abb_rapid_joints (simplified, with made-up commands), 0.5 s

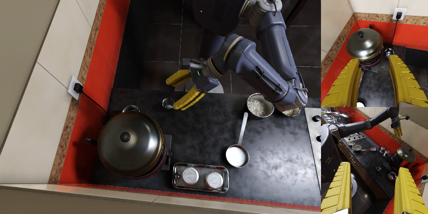R joints 12 115 30 127 -29 60 -61, 320 -211 649, 24 84 -50, 97 -18 17, 110. L joints 91 43 -48 100 -134 107 -15, 673 216 551, 60 -41 -68, -57 -82 -1, 75. Camera 892 401 1157, -24 -29 -93, -66 75 -7
T_ROB_R: MoveAbsJ [12.1,114.8,29.9,126.8,-29.5,60.1,-61.0], v10, fine, tool0;
T_ROB_R: g_MoveTo 110.1;
T_ROB_L: MoveAbsJ [90.7,42.7,-47.8,100.3,-133.6,107.0,-15.1], v10, fine, tool0;
T_ROB_L: g_MoveTo 74.5;

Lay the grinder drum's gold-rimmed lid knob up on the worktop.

T_ROB_R: MoveAbsJ [12.1,114.8,29.9,126.8,-29.5,60.1,-61.1], v10, fine, tool0;
T_ROB_L: MoveAbsJ [94.6,29.9,-55.7,76.1,-142.2,104.3,-15.9], v300, fine, tool0;
T_ROB_L: g_MoveTo 74.1;
